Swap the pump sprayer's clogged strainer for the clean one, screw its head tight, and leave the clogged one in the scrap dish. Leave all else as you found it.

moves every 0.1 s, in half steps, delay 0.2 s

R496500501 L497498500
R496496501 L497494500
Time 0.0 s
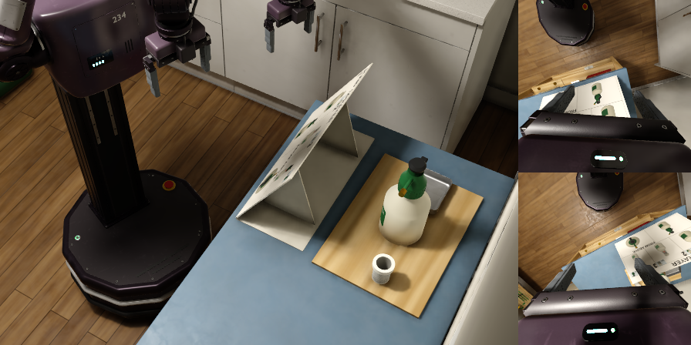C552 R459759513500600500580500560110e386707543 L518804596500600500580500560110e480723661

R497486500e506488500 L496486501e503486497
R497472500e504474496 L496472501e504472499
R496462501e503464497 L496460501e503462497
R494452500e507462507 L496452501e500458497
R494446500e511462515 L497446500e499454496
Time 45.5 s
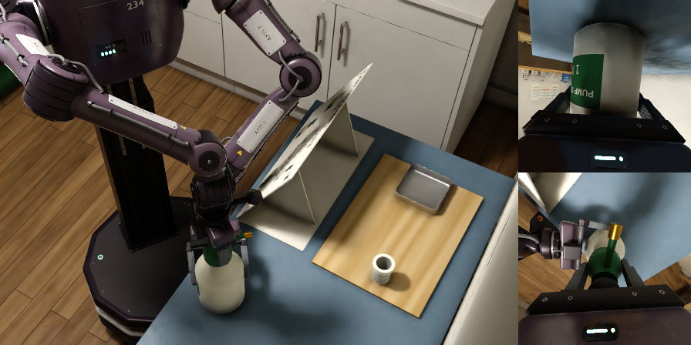C552 R476826453500600500541500409060e411719470 L477852449512534407599500513106e522783544

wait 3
R496498502
hold
hold
R496484502500526500500
R496466502500554500500
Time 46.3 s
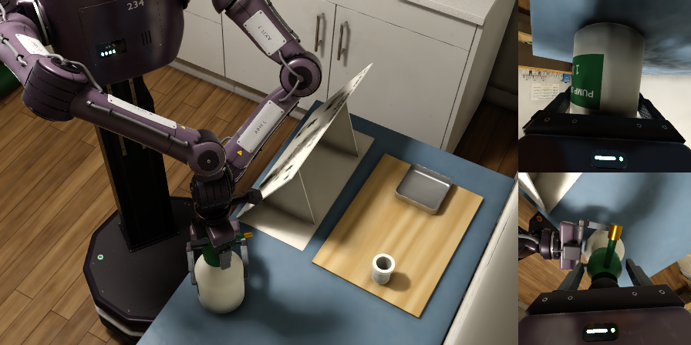C552 R476826453500600500541500409078e411719469 L477852449512534407599500513106e522782544

R496450502500580500500
R496438502500600500500
R496444502500608500500
R497460500501610498500
R497480500501610498500e500508497
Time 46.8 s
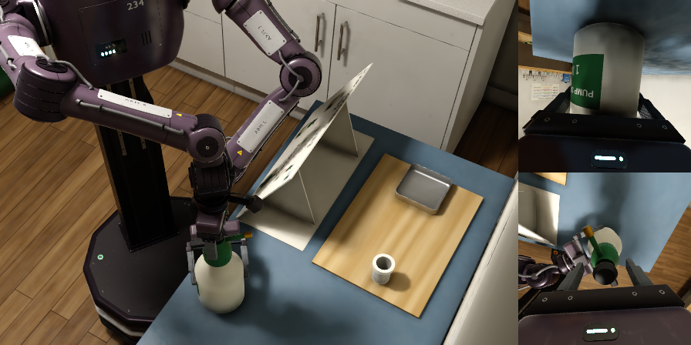C552 R476813453500600500463500407078e406718467 L477852449512534407599500513106e522782545

R496494499502610501500e507498505
R496498502502610501500e508504503
R498498503500610500500e506506502
R496500502500610500500e504506501
R496500502500610500500e504506501
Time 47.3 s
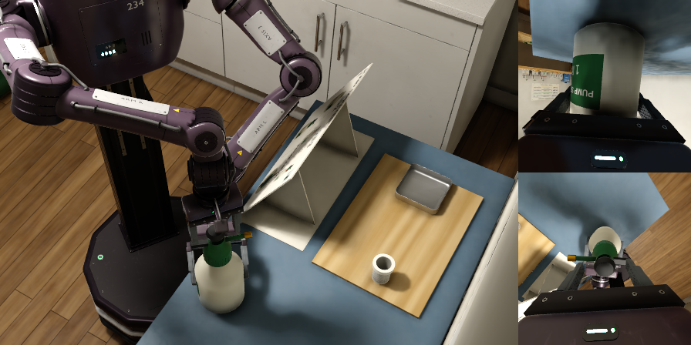C552 R476810453500600500401500487078e405719466 L477852449512534407599500513106e522783544

R496504502500610500500e506506502
R498514503500610500500
R499536502500610500500e508526499
R497556500500606500500e511538498
R496556502500584500500e508548496
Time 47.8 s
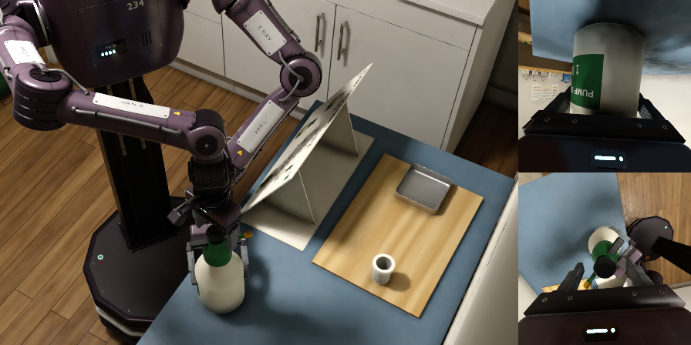C552 R476815453500600500440500580078e406722466 L477852449512534407599500513106e522782545

R496546502500558500500
R496530502500532500500
R496514502500510500460
R497504500498500499460
R496500502498498499460
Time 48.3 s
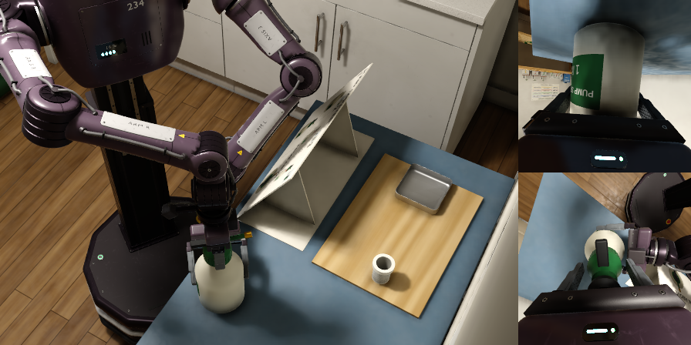C552 R476826453500600500484500599078e407731465 L477852449512534407599500512106e522783545

R496498502
hold
R499498502501500498460
R496498502501500498490
R498498503500500500490
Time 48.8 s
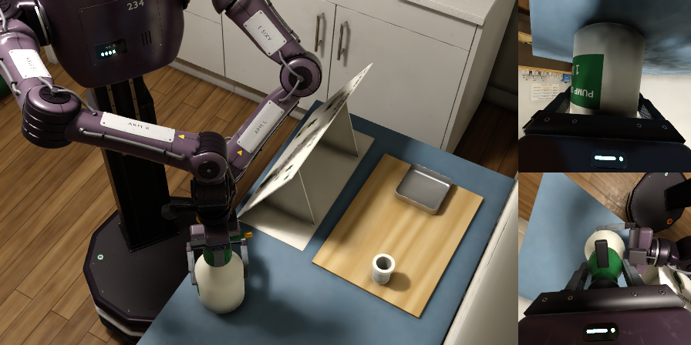C552 R476826453500600500484500599061e407731465 L477852449512534407599500512106e522782544

R498498503500496500490
R498498503500478500500
R496498502500454500500
R496498502500426500500
R497498500500404500500e512472511
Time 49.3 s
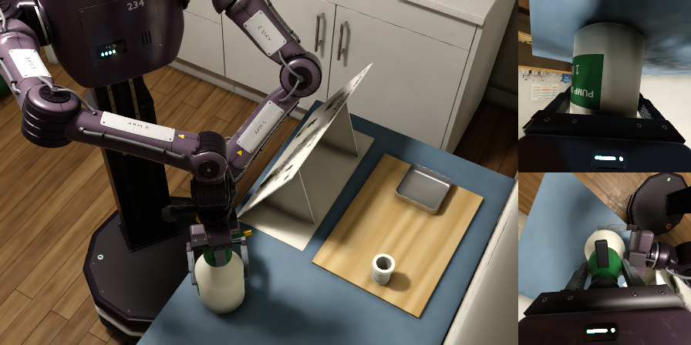C552 R476826453500600500466501594060e407730465 L477852449512534407599500513106e522783544

R497498500500394500500
R496498502499394502500
R496498502499394502500
R497498500500392500500
R497498500499392502500e512488511
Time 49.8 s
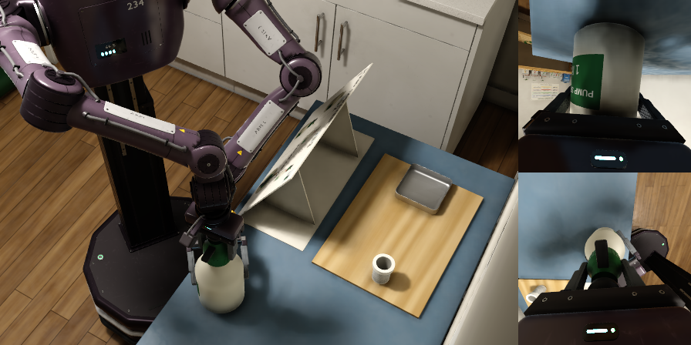C552 R476826453501600500403500525060e409722468 L477852449512534407599500513106e522783545

R497498500497392500500e508498506
R497498500498392499500e505500503
R497498500498394499500e505500503
R497498500497392500500e504508501
R499498502497392500500e504508501
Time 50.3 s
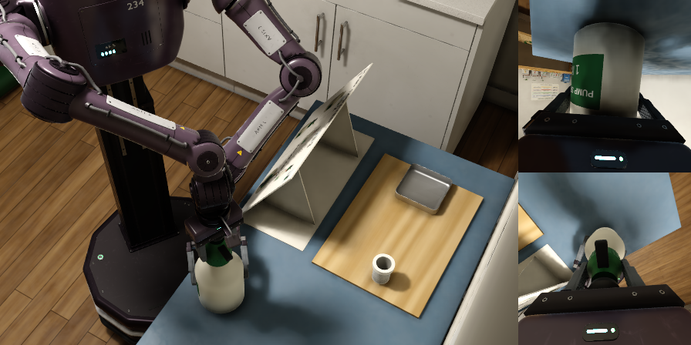C552 R476826453500600501430501429060e410719469 L477852449512534407599500513106e522783544

R497498500498394499500e503500502
R497498500498392499500e503500502
R499498502498392499500e506506502
R499498502498392499500e503500502
R499498502498392499500e502502501
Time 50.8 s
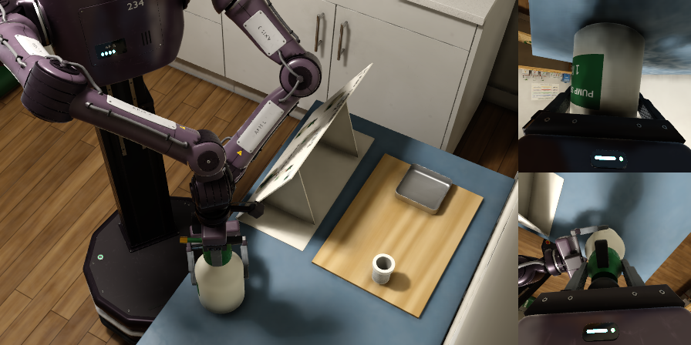C552 R476825453500600501525501403060e411720469 L477852449512534407599500513106e522783544

R499498502498392499500e502502501
R499498502498392499500e502500501
R499498502500396497500
R499498502500420497500
R496496502498448499500
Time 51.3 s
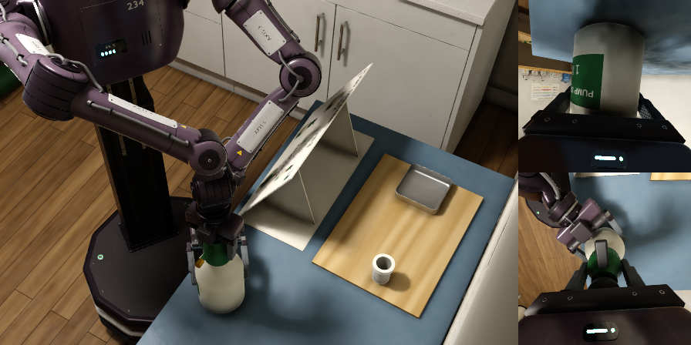C552 R476825453500600500596500471060e411718470 L477852449512534407599500513106e522782544

R496492502500474500500
R497486500
hold
R496496502
hold
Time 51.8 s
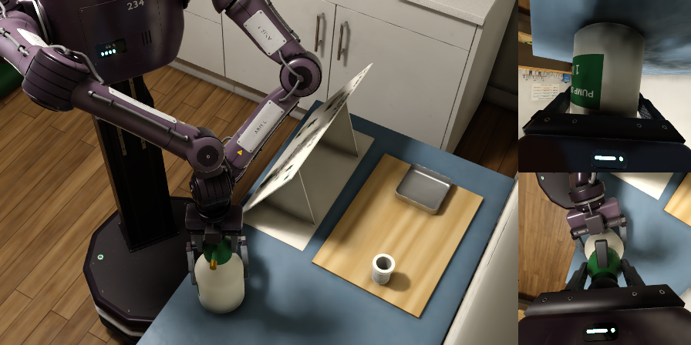C552 R476824453500600500600500496060e412715471 L477852449512534407599500512106e522782544

R496498502
R496496502
R496484502
R496470502
R496452502
R496436499 L497498500500500500510
R487440494500508500500
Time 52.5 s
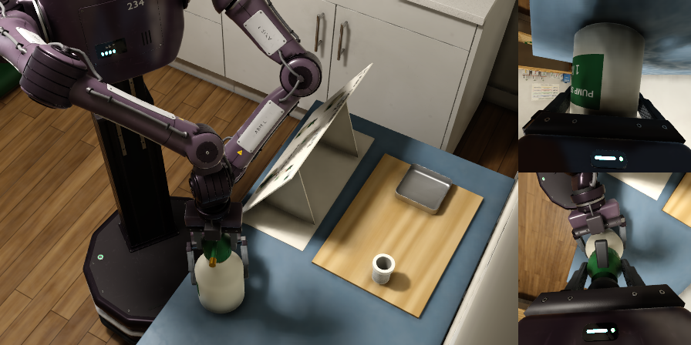C552 R476821453500600500600500496060e411713472 L477852449512534407599500512106e522782545

R476450483500516500500
R460458467500522500500
R443462452500528500500
R434468444500530500500
R430474443500530500500
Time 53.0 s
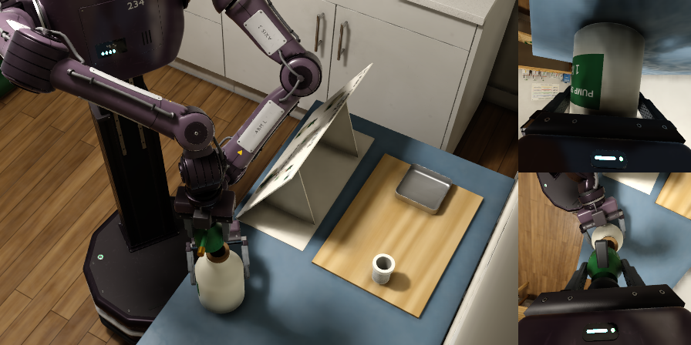C552 R470805448500600500598500482060e401703470 L477852449512534407599500512110e522782544

R435480447500528500500 L498498503
R441486451500526500500 L498496506
R457492464500518500500 L498486513
R473494479500510500500 L497470525
R487496491500506500500 L496450541503502507500
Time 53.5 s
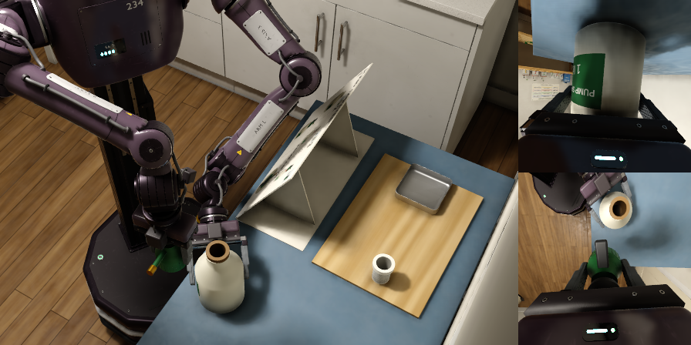C552 R453800433501600500590499457060e388701466 L476852450512535407599500512110e522782545

L493436551510504514500e553454533
L493428544515508520500e563436542
L492430531519510525500e562428551
L493442517522510521500e546434542
L494456508523508509500
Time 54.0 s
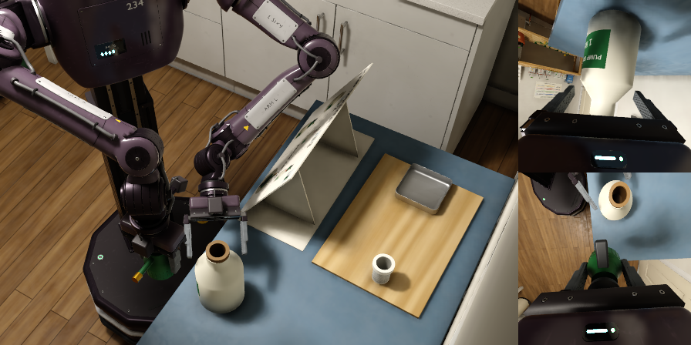C552 R451800430501600500589500453060e387702466 L475838459505542409599509509110e533773552

L496468502524504500500
R496498502 L497478498524502497500
L501482496521500495500
L501484496520500492464
L500486497520500492500
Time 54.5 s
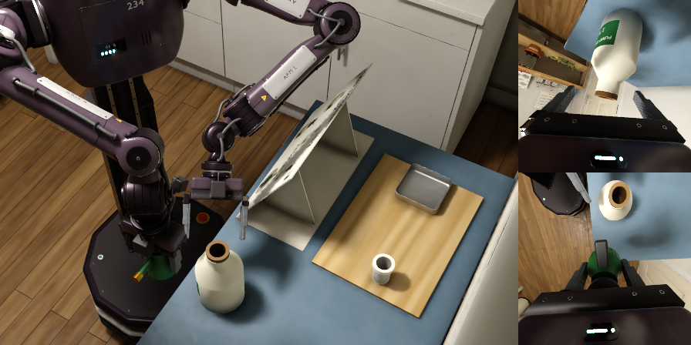C552 R451800430501600500589500454060e388701466 L474826461497562421599515507110e541759558

L501488496520498492500
L501488496522498493500
L499486494523498492500e480492439
L499484494526498491500
L501480496526498491500
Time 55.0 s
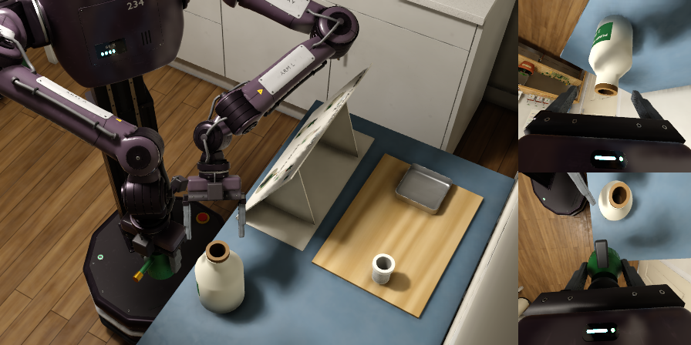C552 R451799431501600500589500454060e387701466 L475822459502575434599507510088e537758547

L500480497522498496500
L500482500517498497500
L499490504511500498500
hold
L498500503500500500500
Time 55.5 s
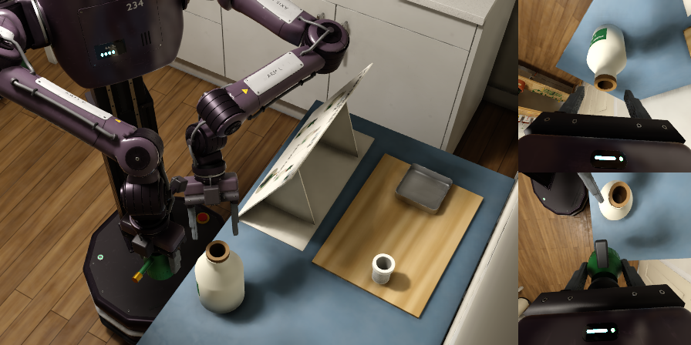C552 R451800430501600500589500454060e387701466 L476818458506586450599500513074e532754535

hold
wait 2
L499498502
R500498503
L500498503
hold
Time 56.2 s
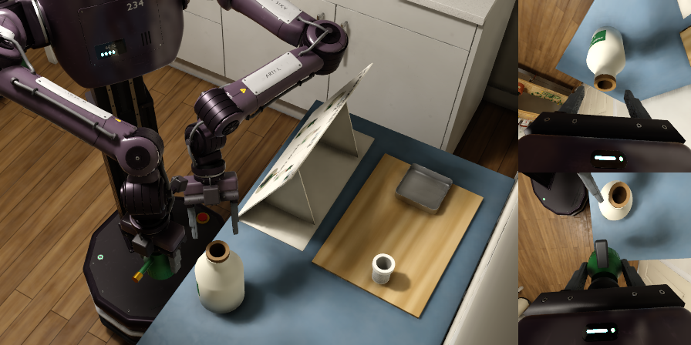C552 R451799430501600500589499454060e387701466 L476818458506587450599500513074e531754535

hold
hold
L499512494500500500494
L500526486
L503532482
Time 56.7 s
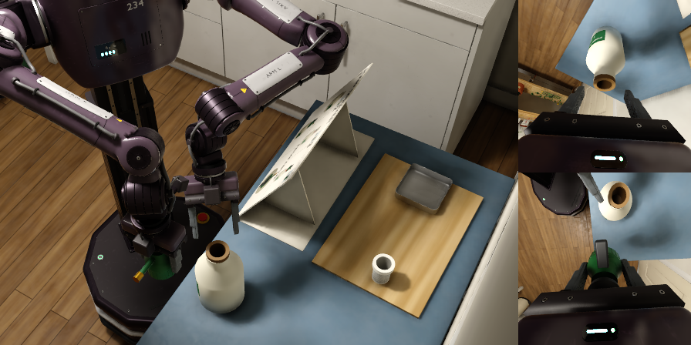C552 R451799431501600500589499454060e388701466 L476819457506587450599500513074e531755535

L503532482
L501526488
L499514494
L498504499
R498498503
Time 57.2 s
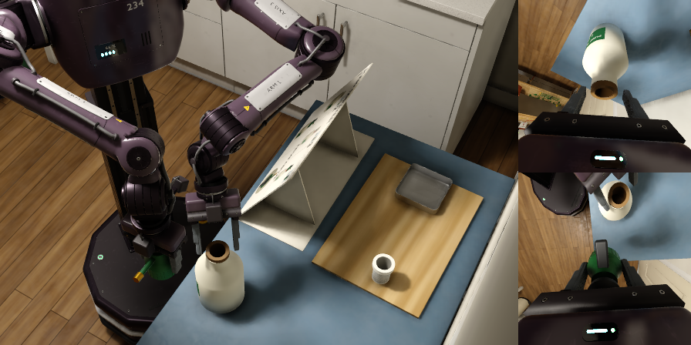C552 R451800430501600500589500454060e388701466 L477827453506587451599500513068e530758535

hold
L499498502500500500460
L499498502500500500460
L499498502500500500460
hold
L499498502500500500460
L498498503500500500460
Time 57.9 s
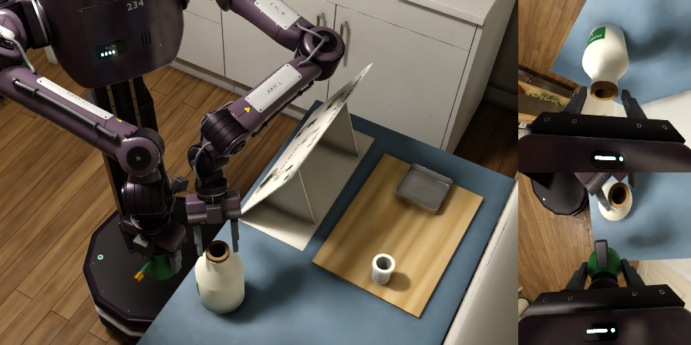C552 R451800430501600500589500454060e388702466 L477827453506587451599500513051e530759535

L498498503500500500490
L499498502500500500490
L499498502498500499490
hold
L498500503500500500500
hold
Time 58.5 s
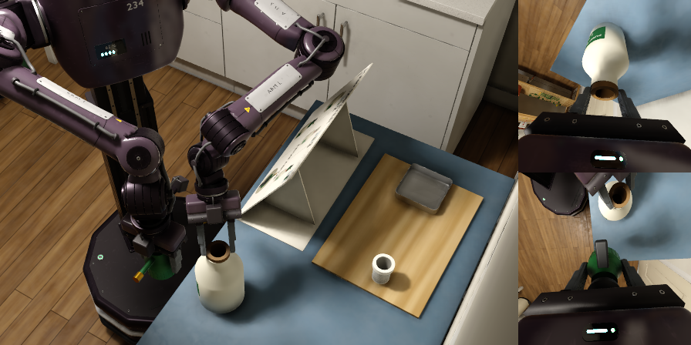C552 R451800430501600500589500454060e388702466 L477827453506586450599500513050e530759535

hold
L499488502
L499476502
L499454502
L498438503e499470487
L499434502e500464486
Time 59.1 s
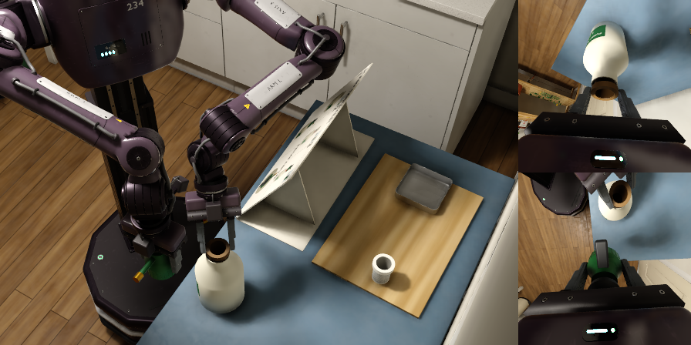C552 R451800430501600500589500454060e388702466 L477822453506587450599500512050e530757534

L500444503e501460488
L519460508e511462505
L544476514e525476530
L574490523500498500500e540490558
L595496533e545496578
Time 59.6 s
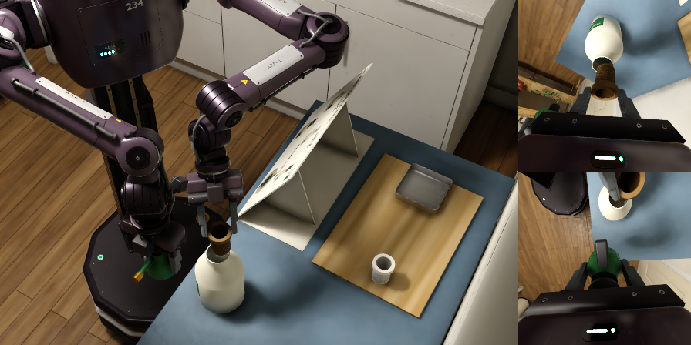C552 R451800430501600500589499454060e388701466 L481809454507587450599500513050e534747536

L603504538500498500500e542496586
L602506540500496500500
L599508540500494500500
L596510541500494500500
L596512541500494500500
